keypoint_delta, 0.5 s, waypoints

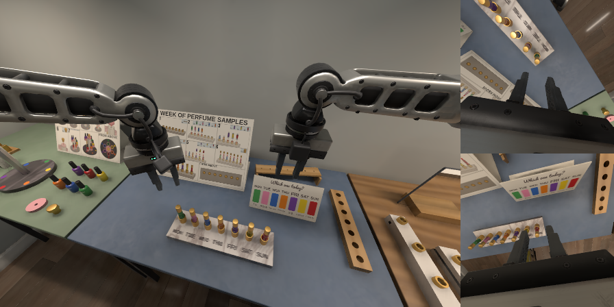R 145 288 270, 0 100 0, 97 0 -23, 32. L -163 317 258, 0 100 0, -93 0 -37, 32. Base. Camera 548, 0 64 77, 100 0 0

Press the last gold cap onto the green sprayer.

R500500500500500500500500500 L500498501500501499500501499 B500500500
